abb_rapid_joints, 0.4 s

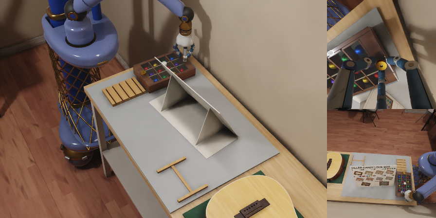R joints -52 46 -5 82 4 52 16, 421 409 81, 0 0 -100, 87 50 0, 31, tips 0 -23 146, 20 12 146, -20 12 146. Torso joints 532. Base. Camera 1755 -520 1441, -58 35 -73, 52 86 0
MoveAbsJ [-51.9,45.8,-5.0,82.0,4.4,52.2,15.8], vmax, fine, tool0;
g_MoveTo 30.6;
Set_thumb [0.0,-23.1,146.3];
Set_index [19.6,12.0,146.5];
Set_middle [-20.5,12.1,146.3];
Set_torso [531.9];
Set_base [0.0,0.0,0.0];

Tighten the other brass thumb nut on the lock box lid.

MoveAbsJ [-43.7,45.9,7.6,82.1,-6.9,52.3,-28.0], vmax, fine, tool0;
g_MoveTo 32.0;
Set_thumb [0.0,-24.1,146.3];
Set_index [19.9,12.2,146.6];
Set_middle [-21.0,12.7,146.3];
Set_base [0.0,-0.1,0.0];
